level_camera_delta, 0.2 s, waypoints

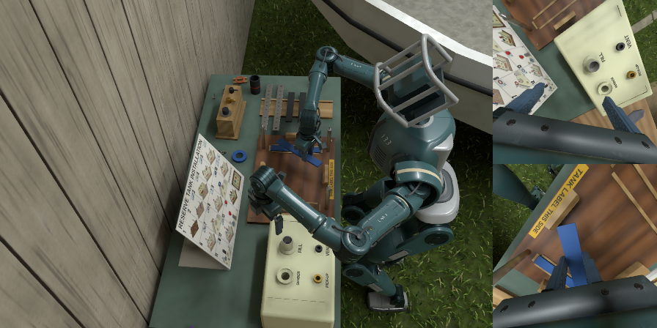R 129 1486 1225, 1 100 0, -66 0 -75, 29. L -35 1301 824, 0 100 0, 62 0 -79, 110. Base. Camera 1593, -6 78 63, 100 8 0

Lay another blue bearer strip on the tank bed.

R491508448500481500471 L500500500 B500500500
